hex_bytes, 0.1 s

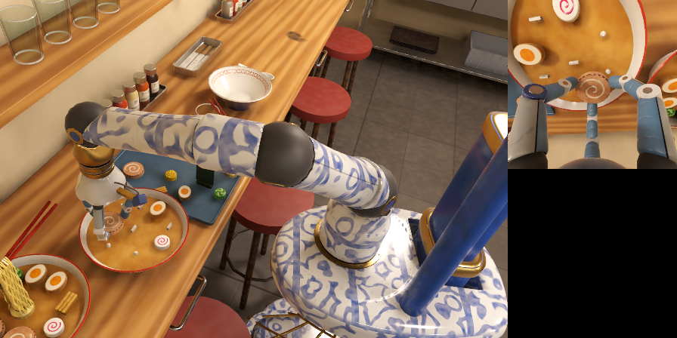R -220 727 578, 0 100 2, -84 1 -55, 48, tips 0 -33 146, 31 17 146, -24 13 146. Base. Camera 1721, 8 69 72, 99 -11 0

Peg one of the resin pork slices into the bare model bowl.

85B82F80D7FE7FD867C4D800800800800800800800800800800800800
